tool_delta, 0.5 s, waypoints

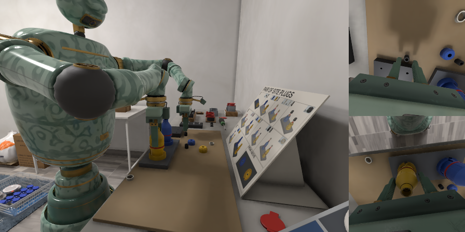R -62 212 569, 0 100 0, 8 0 100, 61. L 56 250 839, 0 100 0, -19 0 -98, 30. Camera 303, 0 22 98, 100 1 0

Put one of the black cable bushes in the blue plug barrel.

R501500501500500404460 L500500500
